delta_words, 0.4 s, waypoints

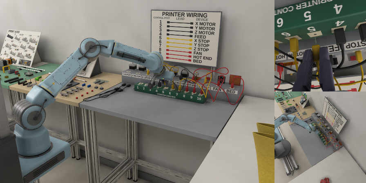R 145 486 1487, 34 76 55, -86 0 52, 12. Base. Camera 1419, 0 34 94, 100 1 0

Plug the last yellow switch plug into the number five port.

R right 7 down 1 away 9 tipright 1 close 12 B500500500
